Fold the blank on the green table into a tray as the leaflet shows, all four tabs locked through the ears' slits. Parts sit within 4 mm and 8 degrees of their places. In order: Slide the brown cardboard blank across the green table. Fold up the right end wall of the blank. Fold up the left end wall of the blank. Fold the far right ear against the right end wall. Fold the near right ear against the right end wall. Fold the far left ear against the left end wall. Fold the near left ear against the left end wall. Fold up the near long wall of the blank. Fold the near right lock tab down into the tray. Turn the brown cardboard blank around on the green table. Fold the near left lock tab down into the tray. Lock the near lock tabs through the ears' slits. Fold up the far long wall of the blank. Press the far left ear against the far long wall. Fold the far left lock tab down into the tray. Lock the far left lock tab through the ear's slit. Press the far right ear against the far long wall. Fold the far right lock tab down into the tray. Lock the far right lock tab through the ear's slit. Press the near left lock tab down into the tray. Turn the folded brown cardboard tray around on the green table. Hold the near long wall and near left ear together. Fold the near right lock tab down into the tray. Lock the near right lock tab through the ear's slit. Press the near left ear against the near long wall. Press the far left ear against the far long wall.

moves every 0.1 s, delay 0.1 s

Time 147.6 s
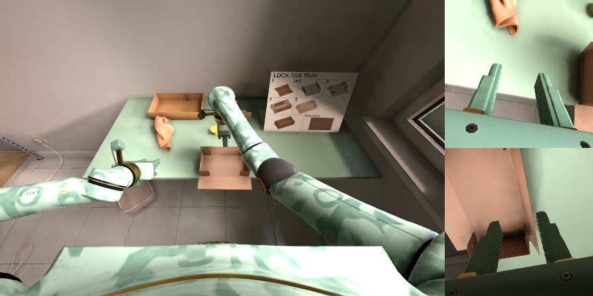C554 R503629353509600499498501600040e531583289 L433621322502571571600499498039e368562256 E500554

R503498502500485501500
R504498502499482501500
R504498503499480501500
R504497503500477501500
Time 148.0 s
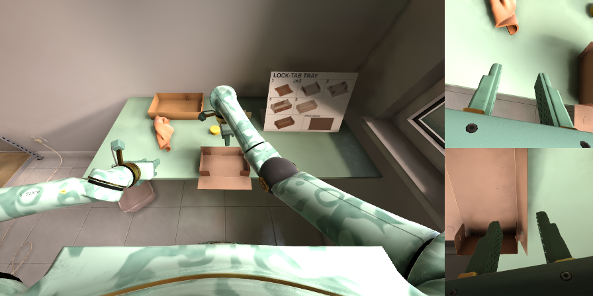C554 R504628353508600500478502597040e533583290 L433621322502571571600499498039e368562256 E500554

R504497503500473501500
R505497503499470501500
R506497504499468501500
R506498504500466501500
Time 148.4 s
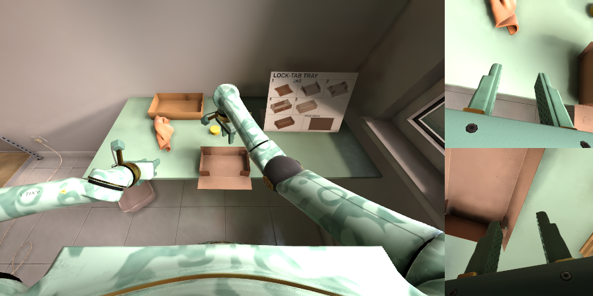C554 R505627355506600501442503582040e536583291 L433621322502571571600499498039e368562256 E500554

R506498503500463500500
R506497502499461500500
R506497501499459500500
R507498501499458501500e516499505
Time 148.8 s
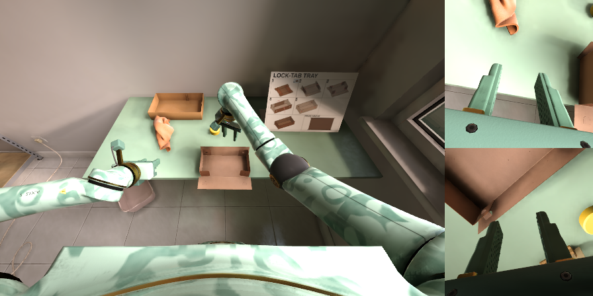C554 R508626356505600503409503540040e541583293 L433621322502571571600499498039e368562256 E500554

R508498500499456500500e518499505
R508498500499455500500e516499505
R508499499499454500500e515499504
R508499498499453500500e515498503
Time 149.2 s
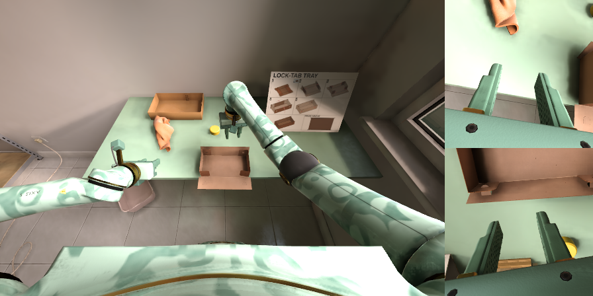C554 R511626357503600503403503478040e547583294 L433621322502571571600499498039e368562256 E500554

R508500497498452500500e515498503
R508500496498452500500e515498503
R509501495498452501500e516498502
R509501494498453501500e516498502
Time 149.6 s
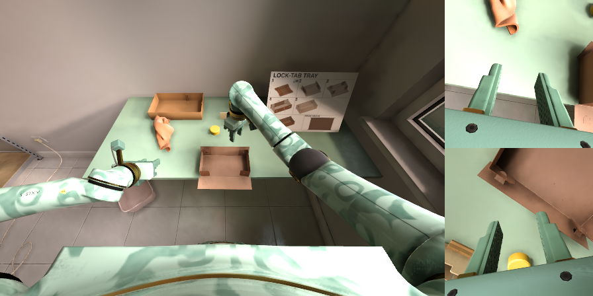C554 R514626356501600501440502420040e554582296 L433621322502571571600499498039e368562256 E500554

R509501493498454501500e515498502
R509501493498455502500e515498502
R509502493497455502500e514497502
R509502492497457502500e514497502
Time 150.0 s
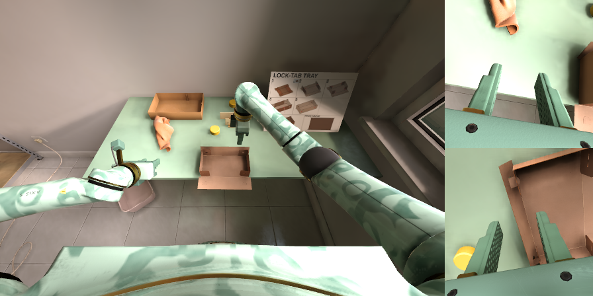C554 R518627353500600498504498400040e561582296 L433621322502571571600499498039e368562256 E500554

R509502492498459502500e513497501
R509502492498462503500e513497500
R509502491497464503500e512497500
R509502491497465503500e511498501
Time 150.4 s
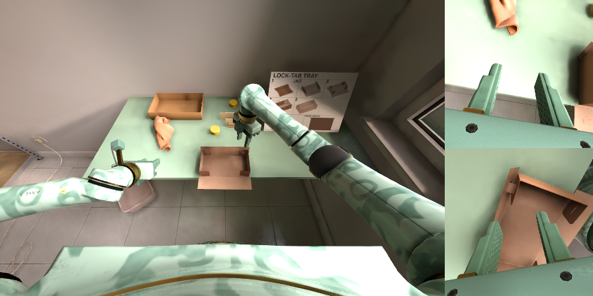C554 R522628350500600493560495420040e566581297 L433621322501571571600499498039e368562256 E500554

R508502492497468503500e511498501
R507502492497471504500e510498500
R507502493497474504500e508497500
R507502493498476503500e507497500
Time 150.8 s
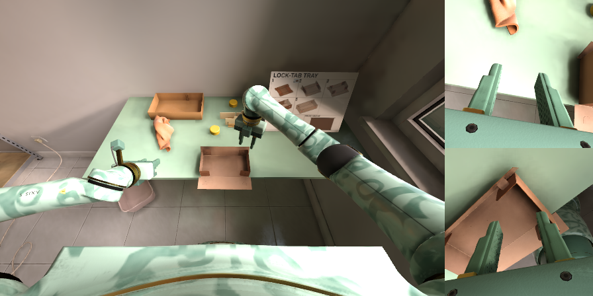C554 R525629346500599488590495457040e571580297 L433621322502571571600499498039e368562256 E500554

R506501494498480503500e507498500
R504500494498483503500e506499500
R503500496498487502500e504499500
R503500497499490501500e503499500
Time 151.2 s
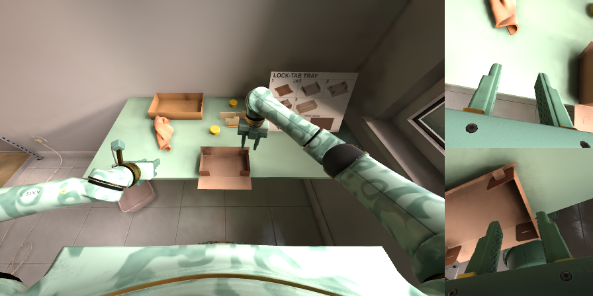C554 R528630344500599484599498487040e574579296 L433621322502571571600499498039e368562256 E500554

R502500497499493501500
R501500498
hold
R500500500500500500500
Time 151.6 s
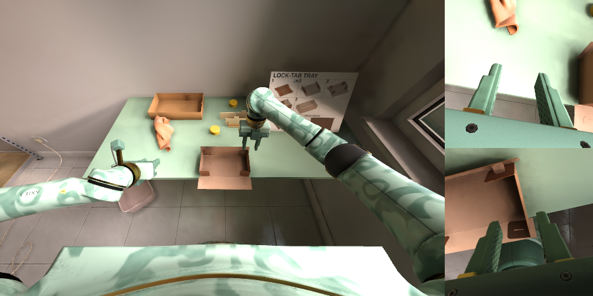C554 R529630343500598482600500498040e575579296 L433621322502571571600499498039e368562256 E500554

hold
hold
R500518499501500500493
R500536499501500500487
R500543500
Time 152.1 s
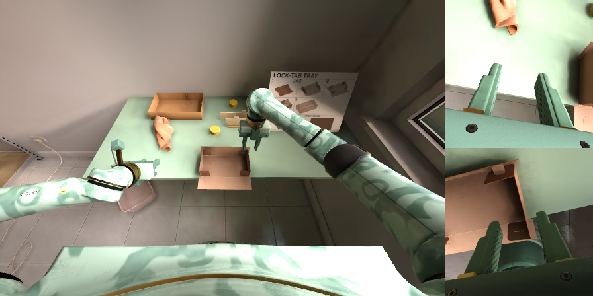C554 R529632343500599483600500498040e574580296 L433621322501571571600499498039e368562256 E500554

R501538501501500500497
R501532499
R500523499
R500513500
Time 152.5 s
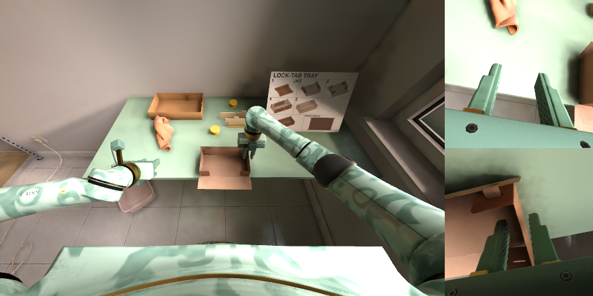C554 R529649343500598483600500499024e569585292 L433621322501571571600499498039e368562256 E500554

hold
hold
R500500499500500500484
hold
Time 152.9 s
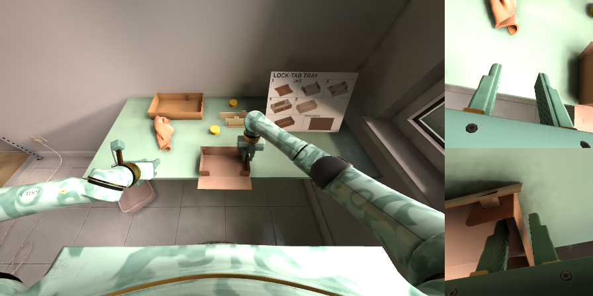C554 R529652343500599483600500499024e568586292 L433621322502571571600499498039e368562256 E500554

hold
R500499500
R501499500500500500494
hold
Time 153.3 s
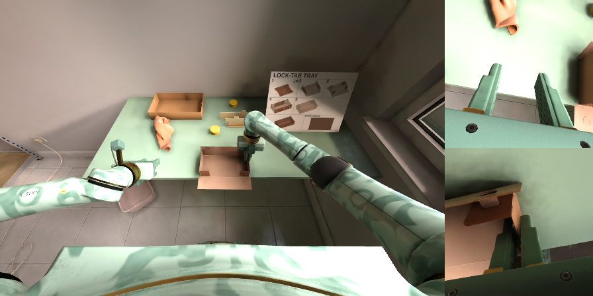C554 R529652343500599483600500499006e568586292 L433621322502571571600499498039e368562256 E500554

hold
hold
hold
hold
L519505509496501500500e513512521
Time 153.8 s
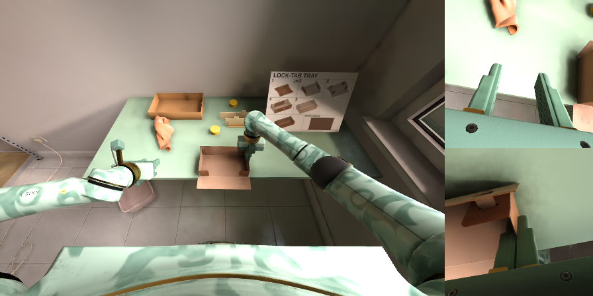C554 R529652343500599483600500499000e568586292 L433621322502571571600499498039e368562256 E500554

L537511519493501500500e527524539
L546513525491500501500
L545512523491500501500
L546512522492501500500
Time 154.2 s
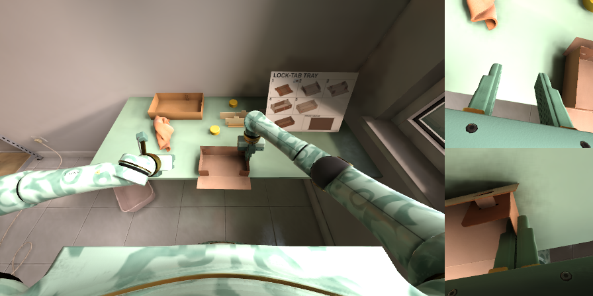C554 R529652343500599483600500499000e568586292 L447626330501577563600500498039e377570268 E500554

L544512522492501500500
L545513522492500500500
L542516521492500499500
L530526515494500499500
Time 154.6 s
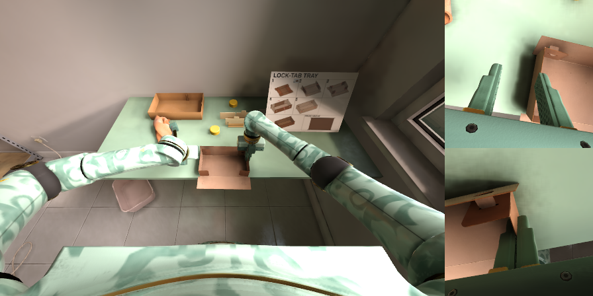C554 R529652343500599483600500499000e568586292 L466632339501584554600500498039e395578284 E500554

L517535508
L507536503
L499528500500501500500
L489516499
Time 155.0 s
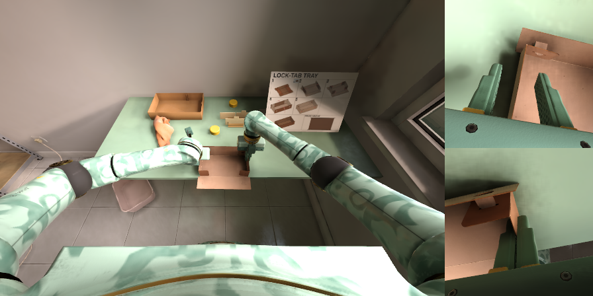C554 R529652343500599483600500499000e568586292 L473646343501587550600500498039e407583288 E500554

L482506500
L482501500
L485501500
L489503500
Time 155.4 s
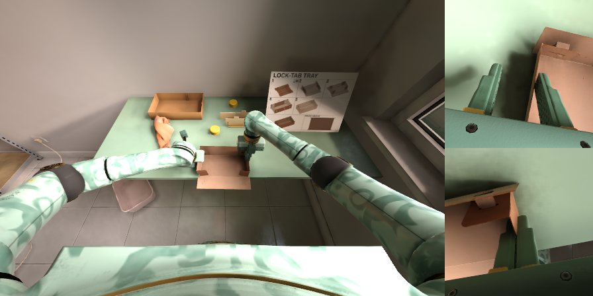C554 R529652343500599483600500499000e568586292 L467649343502587550600500497039e403583285 E500554

L491504500
L491505500
L492504499
L495503499
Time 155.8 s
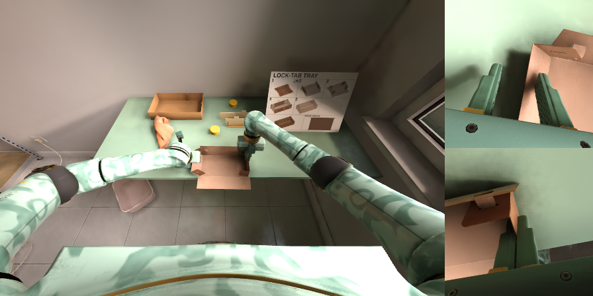C554 R529652343500599483600500499000e568586292 L462650343502587550600500497039e400582284 E500554

hold
hold
hold
L498502500
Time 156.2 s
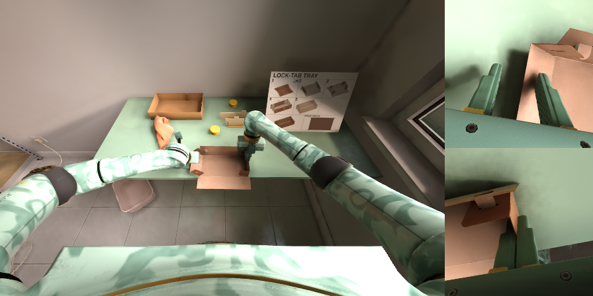C554 R529652343500599483600500499000e568586292 L462651343502587550600500497039e399582283 E500554

L495505500
L494507500
L496507500
L497507500
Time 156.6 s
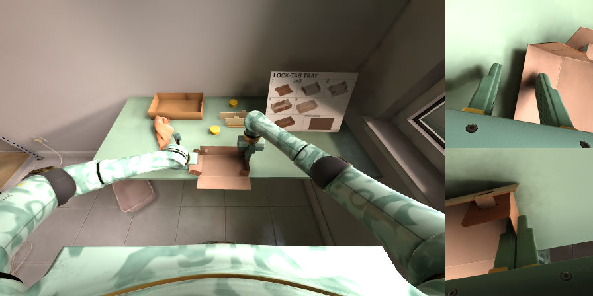C554 R529652343500599483600500499000e568586292 L460654343502587549600500497039e399583283 E500554

L498502499
L499480499
L500457500500499500500
L502449501499497498500
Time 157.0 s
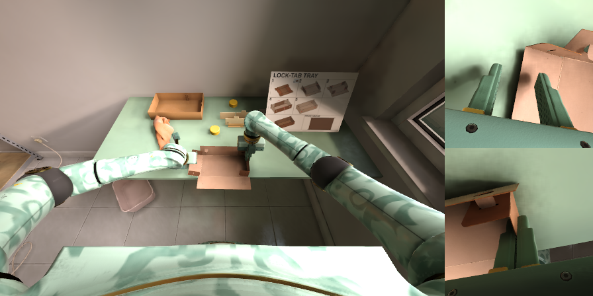C554 R529652343500599483600500499000e568586292 L459649343502587550600500497039e398582282 E500554

L503455501497493497500
L505472503495489496500
L507489504493486494500
L507498505493484493500
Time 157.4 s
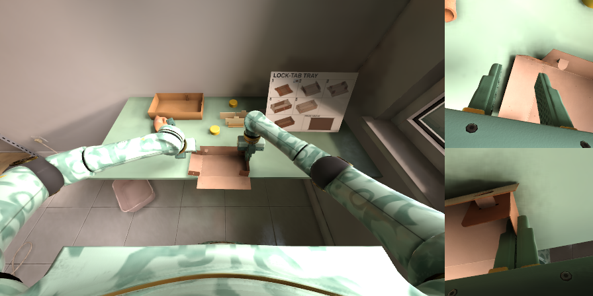C554 R529652343500599483600500499000e568586292 L460634344500589545599495509039e396576286 E500554

L506499505493484494500
L507498504493484494500
L507498504493484493497
L507499505493484493500
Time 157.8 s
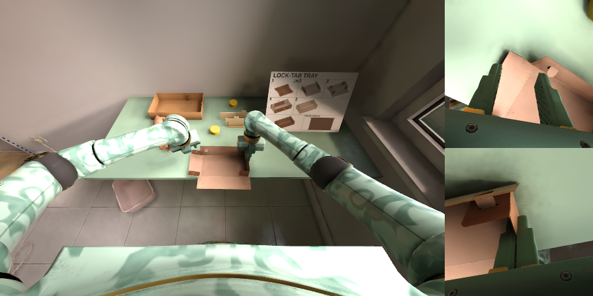C554 R529652343500599483600500499000e568586292 L463634346499593536594488533038e401576289 E500554

L507498505493484494500
L506498505493484494500
L507498505494484493500
L507499504494484493500
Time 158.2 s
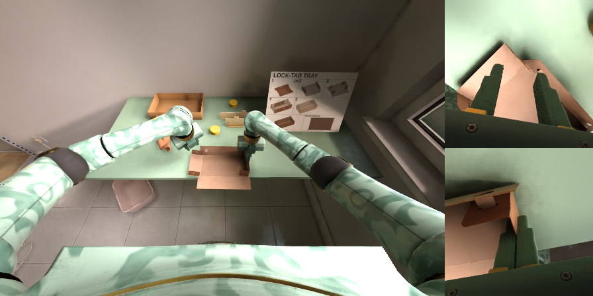C554 R529652343500599483600500499000e568586292 L466634348501597526581484556036e406576292 E500554

L507499504493485494500
L507499505493484494500
L508499505493484493500
L508501504493484493500
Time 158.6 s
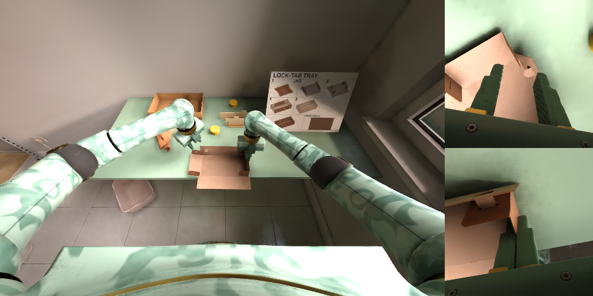C554 R529652343500599483600500499000e568586292 L469634350505598517564484575036e410576295 E500554

L509503504494484493497
L509505503494484494500
L510505503493484493500
L509505503493484493500
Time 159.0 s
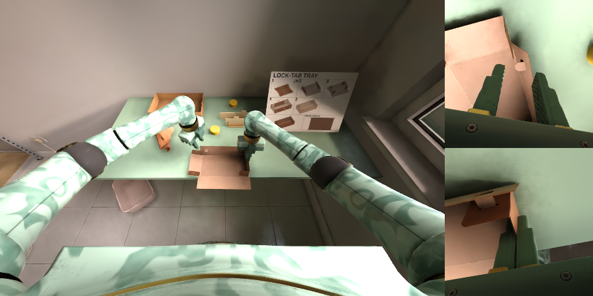C554 R529652343500599483600500499000e568586292 L473636352511599509543487589033e415576296 E500554

L509505503493485493500
L509505503494485494500
L510505504494484494500
L509505504494484493500
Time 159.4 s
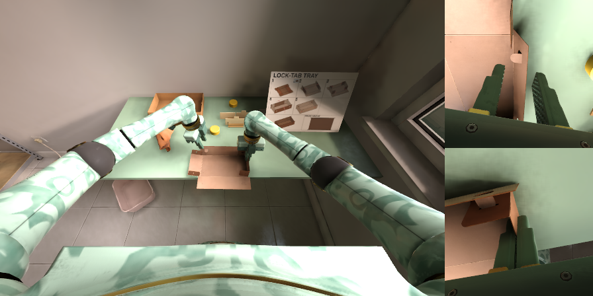C554 R529652343500599483600500499000e568586292 L477638353519598503520493598033e419577297 E500554

L509504504494485493500
L506502502496490496500
L502501500
hold
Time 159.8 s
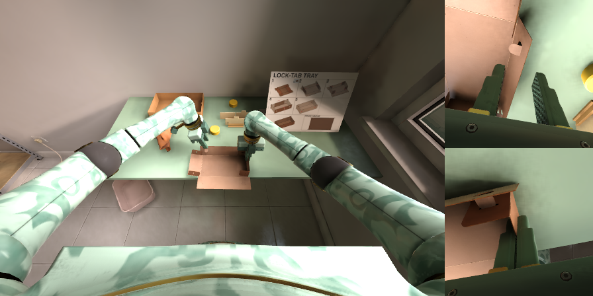C554 R529652343500599483600500499000e568586292 L480640355526597499502500600033e423578297 E500554

hold
L500512500
L500523500500500500487
L500519496
L500507494500500500479
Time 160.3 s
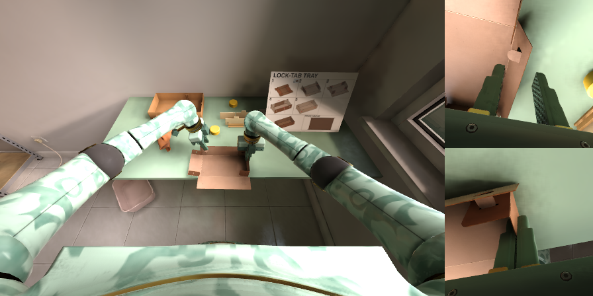C554 R529652343500599483600500499000e568586292 L480645355526597499502500600033e425580297 E500554

L500501494
L500502495
L499506496
L499509497
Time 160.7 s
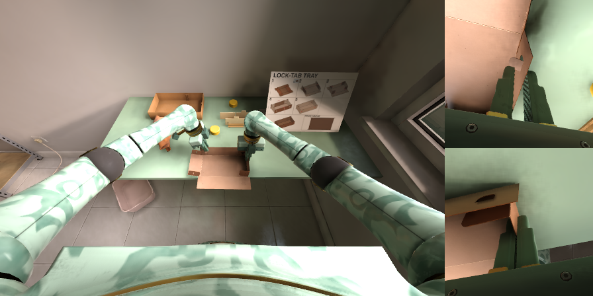C554 R529652343500599483600500499000e568586292 L480647353526597499503500600012e424581296 E500554

L500511499
L500511500
L500507500
L500502499501500500500
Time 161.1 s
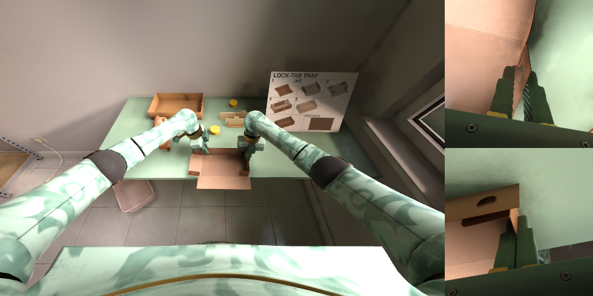C554 R529652343500599483600500499000e568586292 L479652352526597499503500600012e425583295 E500554

L500500499
L500500499500500500495
hold
hold
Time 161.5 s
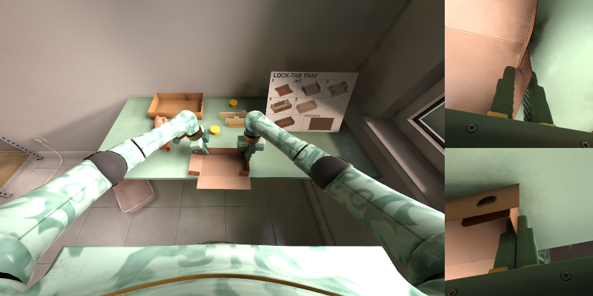C554 R529652343500599483600500499000e568586292 L480653352526597500503500600004e425583295 E500554

hold
L500499500500500500495
hold
hold
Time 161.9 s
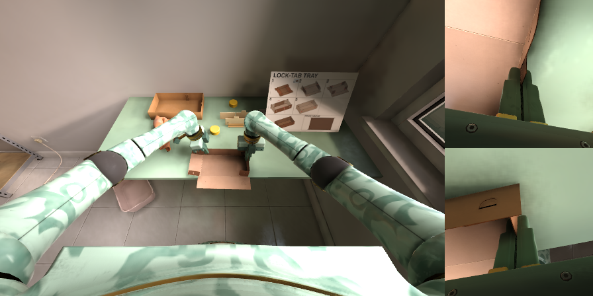C554 R529652343500599483600500499000e568586292 L480652352526597499503500600000e425583295 E500554

hold
L500499500501500500514
hold
L500498500500499500511
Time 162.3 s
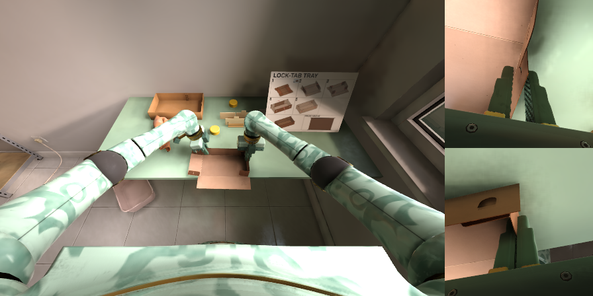C554 R529652343500599483600500498000e568586292 L480652352526597500503499600014e425583295 E500554

L500494505503499500500
L500492510506500500508
L500496514507500500500
L500500517507500500500
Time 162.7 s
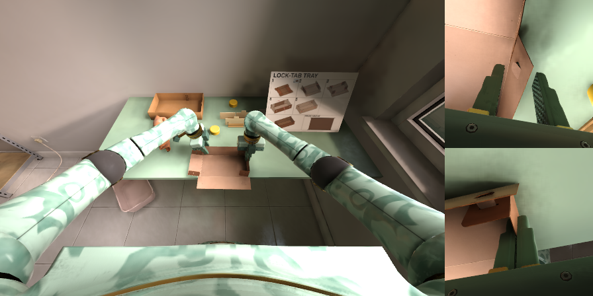C554 R529652343500599483600500499000e568586292 L480650355526596505503494600034e424582295 E500554

L501504518508500500500
L500506516509500500500
L500504509506500500500
L500501503503500500503
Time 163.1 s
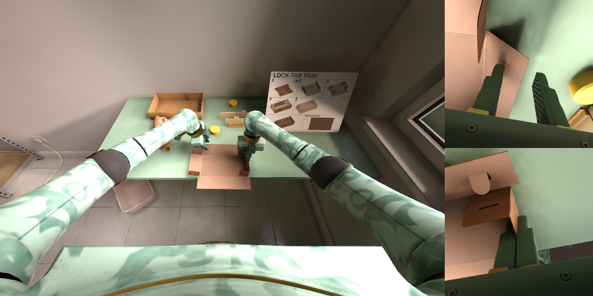C554 R529652343500599483600500499000e568586292 L480652362526595515503484599034e426582295 E500554

hold
hold
hold
hold
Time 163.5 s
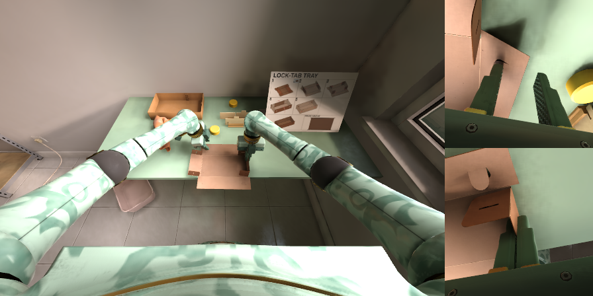C554 R529652343500599483600500499000e568586292 L480652362526595517503482598037e427583295 E500554

hold
hold
L501486485500500500505
L502473471500500499493
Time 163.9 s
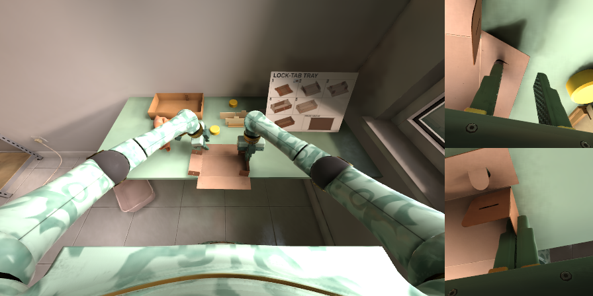C554 R529652343500599483600500499000e568586292 L480652362526595517503482598037e426583295 E500554

L505473464501501497500
L509482464502502494479
L515498462503502491500
L517511462505503489496
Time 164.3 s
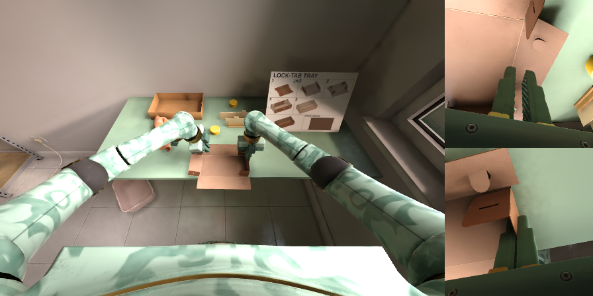C554 R529652343500599483600500499000e568586292 L483642347532593519503479598010e413585289 E500554

L513521472504502491500
L508525483502501494495
L504525493501501497500
R500500500 L501521497
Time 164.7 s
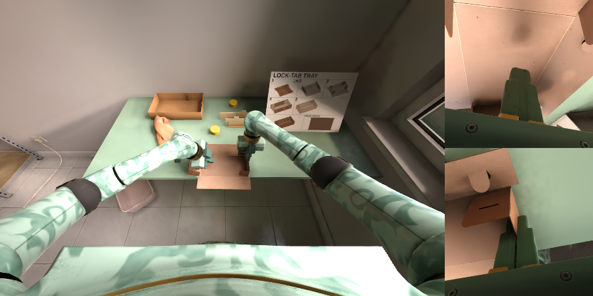C554 R529652343500599483600500499000e568586292 L488651337543588522502474597000e409592280 E500554

L499515500
L500511500
L500506500
hold
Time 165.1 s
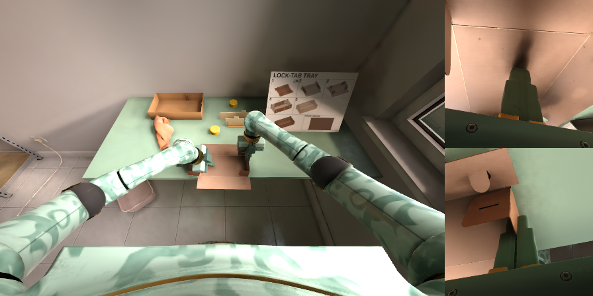C554 R529652343500599483600500499000e568586292 L488658337543587522503474597000e411594278 E500554

hold
R500499500500500500520
R501499499501500500530 L500502499
R506495498508500500500
R513491497514500500510
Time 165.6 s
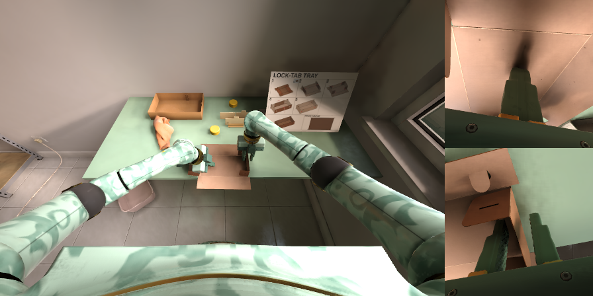C554 R529652343500599484600500499030e569586292 L488658337543587523503474596000e411595278 E500554

R517493498515501500500
R517498500513501500500
R514502501507500500500
R512504501
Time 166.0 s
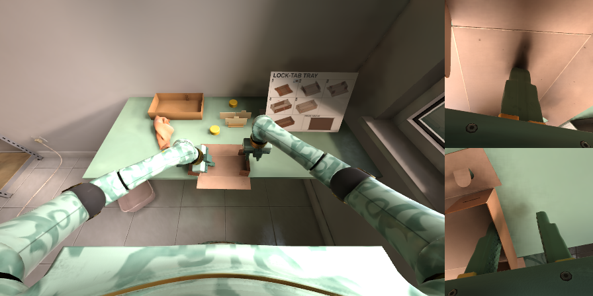C554 R535650342500600504600500498040e582590285 L488658337543587523503474596000e411595278 E500554

R510506501
R509507500
R507507500
R506508499
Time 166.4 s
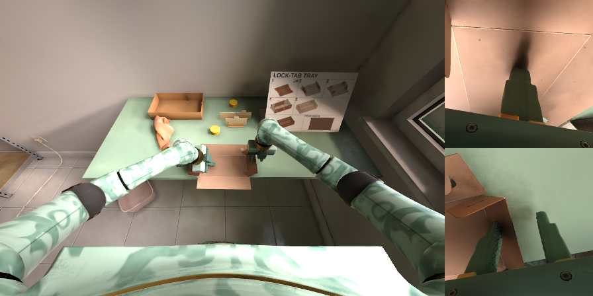C554 R539652342500600505600500498040e585590283 L488658337543587523503474596000e411595278 E500554

R505508499
R504508500501500500500
R503505500
R501498500
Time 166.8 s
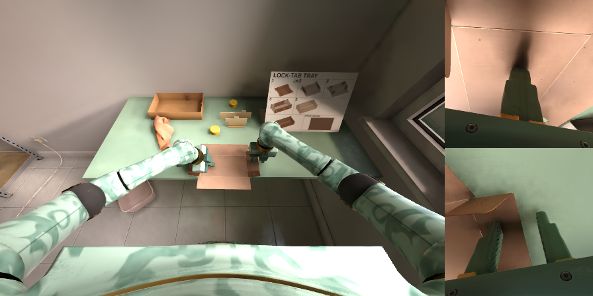C554 R542656342500600505600500498040e585591282 L488658337543587523503474596000e411595278 E500554

R500477500
R499456500500501500500
R498450501499504501500
R497455502498507502503
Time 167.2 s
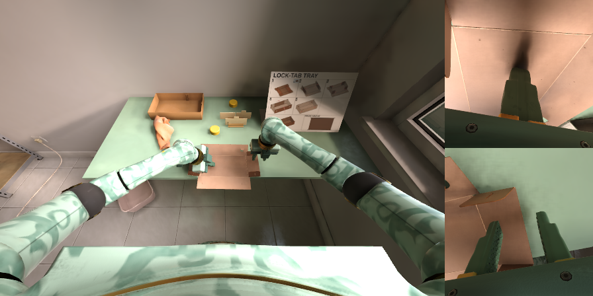C554 R542647342500600506600500498040e588589283 L488658337543587523503474596000e411595278 E500554

R495472503497512503500
R493488504497516503500
R492497505497518503500
R492499505498518504503
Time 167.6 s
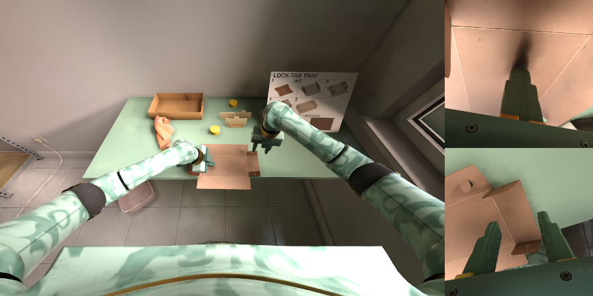C554 R540635344497600504598504481043e589584287 L488658337543587523503474596000e411595278 E500554

R493499505498518504500
R493498505498518504500
R492498505498518504500
R492498505498518504503
